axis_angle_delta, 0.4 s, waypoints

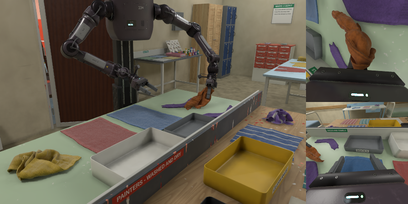R 386 -22 186, 75 51 -42, 56 -83 0, 80. L 368 444 72, 27 -38 -89, -51 72 -46, 8. Base. Camera 1564 -671 562, -83 46 -31, 49 87 0

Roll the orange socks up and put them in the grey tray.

right position: 0.0 0.0 0.0; rotation: 0.98 -0.05 -0.17 0.1
left position: -2.5 5.5 -2.6; rotation: 0.76 0.61 0.21 2.0; gripper: 0.5
